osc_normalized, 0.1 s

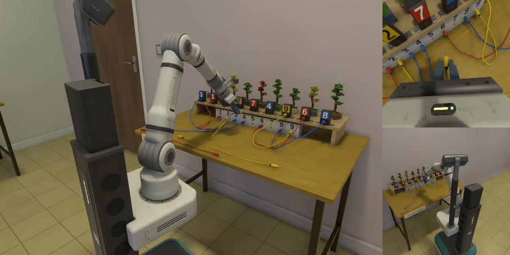R 646 134 133, 54 -21 -81, -34 -94 1, 13. Base. Camera -370 -766 568, 57 74 -36, 78 -63 -4

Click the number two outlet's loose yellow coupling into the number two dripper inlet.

[0.040, 0.081, 0.014, 0.000, 0.001, 0.117, 1.00, 0.000, 0.000, 0.000]
